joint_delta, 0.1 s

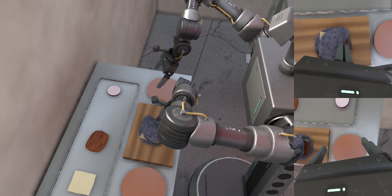R joints 119 29 -113 129 -67 -13 -3, 516 -182 125, 46 8 -89, 18 -98 1, 110. L joints 108 10 -108 121 -66 -21 -5, 498 32 73, 43 -20 -88, -41 -91 1, 3. Torso joints 723. Camera 471 803 1136, 6 -64 -76, -99 -10 0

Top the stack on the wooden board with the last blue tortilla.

R500501500500500500500500 L490500495498503489495502
